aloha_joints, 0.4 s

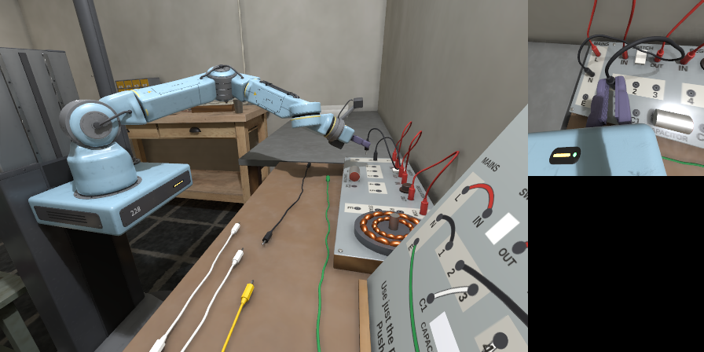R joints -63 78 -71 92 -20 -48 -76, 731 293 107, 84 28 -47, 32 -95 1, 11. Torso joints 514. Base. Camera 693 -494 304, -31 88 -35, 95 31 -7
[-1.094, 1.365, -1.236, 1.612, -0.350, -0.838, -1.318, 0.15, 0.514, 0.000, 0.000, 0.000]

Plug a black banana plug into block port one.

[-1.054, 1.443, -1.222, 1.500, -0.292, -0.779, -1.325, 0.00, 0.514, 0.000, 0.000, 0.000]
